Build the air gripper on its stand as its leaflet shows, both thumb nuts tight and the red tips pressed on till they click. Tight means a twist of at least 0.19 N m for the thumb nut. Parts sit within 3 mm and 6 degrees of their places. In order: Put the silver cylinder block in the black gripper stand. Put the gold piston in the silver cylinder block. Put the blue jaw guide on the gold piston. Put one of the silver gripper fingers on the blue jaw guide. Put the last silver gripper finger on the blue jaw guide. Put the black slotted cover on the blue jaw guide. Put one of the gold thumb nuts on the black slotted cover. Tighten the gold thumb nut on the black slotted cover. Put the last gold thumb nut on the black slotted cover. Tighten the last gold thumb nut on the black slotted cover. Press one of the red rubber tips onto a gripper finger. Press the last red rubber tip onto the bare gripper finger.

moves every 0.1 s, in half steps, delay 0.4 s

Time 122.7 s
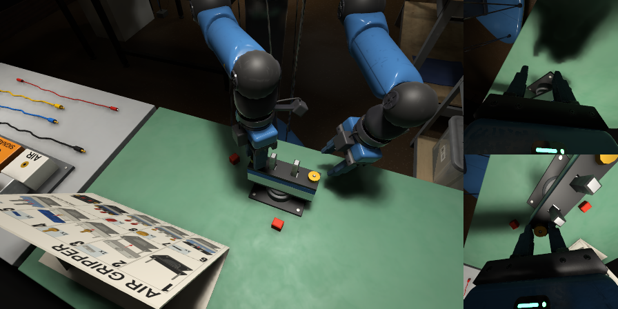C553 R506619332500600500557500418032e484564409 L552630335470594517507520402050e573570405

R500500500500390500500
R499500502500392500500
R499498502500392500500
R500498500500390500500
R500500500500390500500
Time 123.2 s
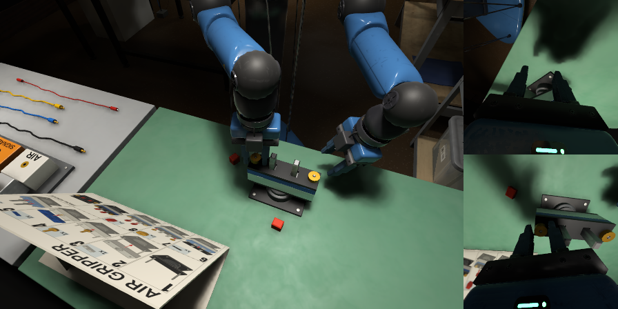C553 R506619332500600500600500508032e484564408 L552630335470594517507520402050e573570405

R500500500500390500500
R500500500500390500500
R500500500500390500500
R500498500500390500500
R501498503500390500500
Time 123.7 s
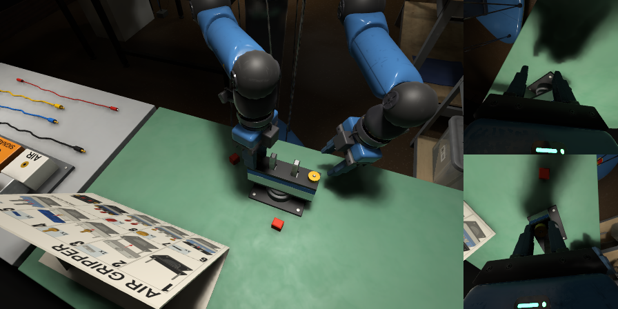C553 R506619332500600500544500590032e484564408 L552630335470594517507520402050e573570405

R501498503500390500500
R500500500500392500500
R500500500500392500500
R500500500500390500500
R500500500500398500500
